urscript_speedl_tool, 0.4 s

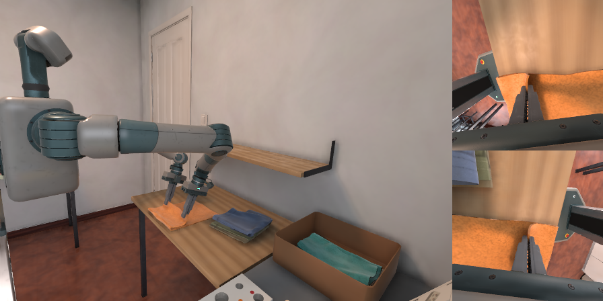R -181 523 1006, -33 93 -16, -72 -35 -60, 3. L -304 524 1142, -22 93 -29, 72 36 59, 3. Base. Camera 564, 1 19 98, 100 -4 0

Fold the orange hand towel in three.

speedl(in_tool([0.001, -0.051, 0.007, -0.05, 0.00, 0.00]), a=5) # right
rq_move(248) # right
speedl(in_tool([0.001, 0.051, 0.008, 0.05, 0.00, 0.00]), a=5) # left
rq_move(247) # left
set_base([0.000, 0.000, 0.000])
